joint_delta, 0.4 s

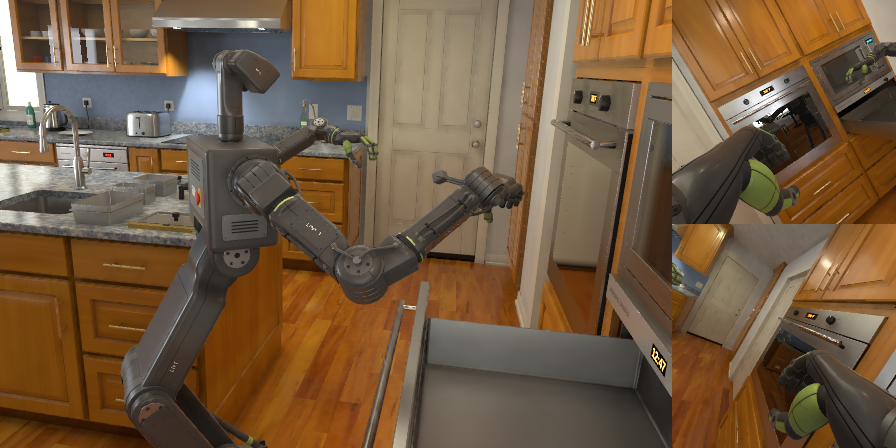R joints 36 61 -4 90 102 -59 -26, 548 -365 1175, 43 44 -79, 70 39 60, 34, tips 15 22 124, 21 71 126, 4 72 125, -12 72 121, -27 74 109. L joints 56 57 -24 73 119 -72 -43, 557 332 1179, 25 -56 -79, -55 59 -59, 37, tips 15 -21 124, 21 -73 126, 4 -73 125, -12 -74 122, -27 -76 109. Torso joints 470. Base. Camera -296 -1386 1487, 39 88 -27, 92 -40 2

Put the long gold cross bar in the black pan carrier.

R498501501503500501502500t500500500m500500500r500500500l500500500 L499502501501501500500501t500500500i500500500m500500500r500500500l500500500 B510500543
